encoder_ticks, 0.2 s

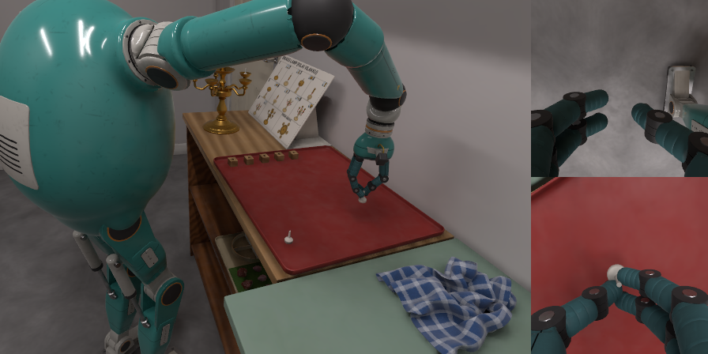R joints 50 114 -75 99 110 -59 -130, 285 -601 913, 0 0 -100, -57 82 0, 0, tips 0 -6 144, 12 6 146, -12 3 145. L joints 24 44 -98 71 -158 27 -7, 131 330 428, 1 0 -100, 0 -100 0, 20, tips 0 19 146, 12 -18 147, -12 -18 147. Torso joints 487. Base. Camera -451 -794 1314, 74 48 -48, 58 -81 8
2615,3342,1200,3170,3301,1380,566,0,0,-6,144,12,6,146,-12,3,145,2319,2545,937,2851,255,2357,1964,20,0,19,146,12,-18,147,-12,-18,147,487,0,0,2048

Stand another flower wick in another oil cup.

2647,3317,1260,3238,3257,1312,760,0,0,-1,141,12,-1,143,-12,0,144,2319,2545,937,2851,255,2356,1963,20,0,19,145,12,-18,147,-12,-18,147,487,0,0,2048
